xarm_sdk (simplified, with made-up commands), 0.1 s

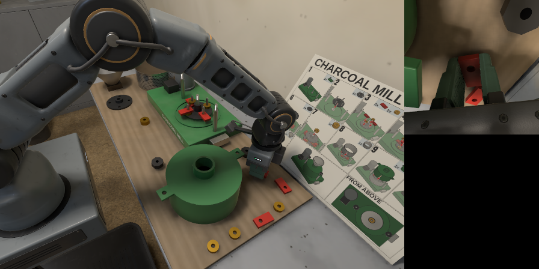R 575 -155 38, 1 0 -100, 86 51 1, 22. Base. Camera 243 -420 521, 37 64 -67, 87 -50 1
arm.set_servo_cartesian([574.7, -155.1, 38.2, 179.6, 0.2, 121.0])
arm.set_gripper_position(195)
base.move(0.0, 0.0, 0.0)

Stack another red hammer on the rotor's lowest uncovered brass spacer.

arm.set_servo_cartesian([574.9, -140.9, 86.2, 180.2, -0.1, 124.5])
arm.set_gripper_position(0)
base.move(0.1, 0.0, 0.0)
